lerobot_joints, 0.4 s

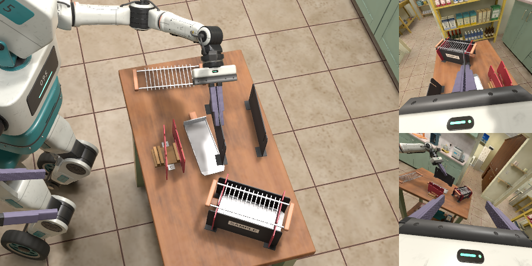R joints -2 77 77 114 -64 93 -18, 337 -390 1267, 81 47 -35, 58 -75 32, 128. L joints 78 27 -51 65 -83 68 -37, 671 58 1050, 34 -76 -55, -91 -41 0, 3. Torso joints 298. Camera 757 -873 2529, -8 51 -86, 97 25 6
{"right_j1.pos": -2.2, "right_j2.pos": 76.5, "right_j3.pos": 76.9, "right_j4.pos": 113.7, "right_j5.pos": -63.7, "right_j6.pos": 92.8, "right_j7.pos": -17.7, "right_grip.pos": 100, "left_j1.pos": 78.2, "left_j2.pos": 27.1, "left_j3.pos": -51.0, "left_j4.pos": 64.6, "left_j5.pos": -82.6, "left_j6.pos": 68.1, "left_j7.pos": -36.6, "left_grip.pos": 2, "t1.pos": 298.1}

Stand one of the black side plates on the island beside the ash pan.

{"right_j1.pos": -2.2, "right_j2.pos": 76.5, "right_j3.pos": 76.9, "right_j4.pos": 113.7, "right_j5.pos": -63.7, "right_j6.pos": 92.9, "right_j7.pos": -17.7, "right_grip.pos": 100, "left_j1.pos": 72.3, "left_j2.pos": 31.0, "left_j3.pos": -48.5, "left_j4.pos": 58.6, "left_j5.pos": -78.4, "left_j6.pos": 69.3, "left_j7.pos": -50.4, "left_grip.pos": 0, "t1.pos": 298.3}
